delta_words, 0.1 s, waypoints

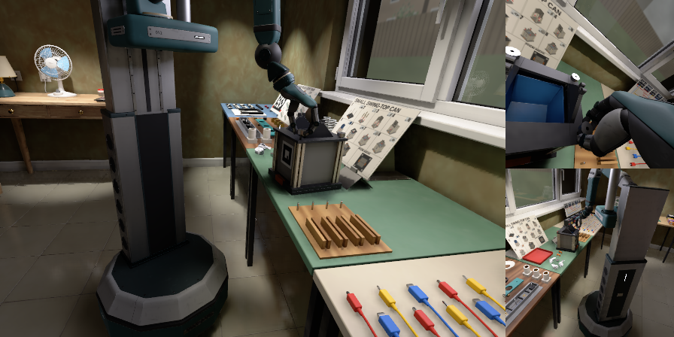R 155 180 795, 0 100 0, 95 0 -31, 17, tips 16 32 123, 23 66 125, 6 63 124. Base. Camera 1095, 2 36 93, 100 -5 0

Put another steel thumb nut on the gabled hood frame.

R down 4 ccw 1 close 15t503522491i498485495m501493498 B500500500
